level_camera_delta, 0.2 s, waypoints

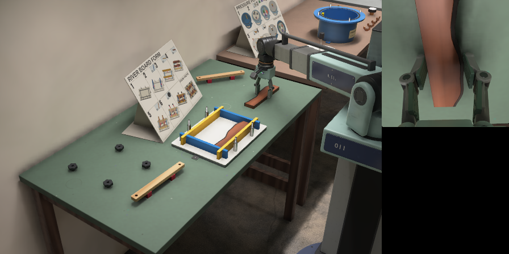R 310 977 1814, 0 100 -1, -79 0 61, 50. Base. Camera 994, -1 54 84, 100 1 0

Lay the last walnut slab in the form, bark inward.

R500496500500498500490 B500500500
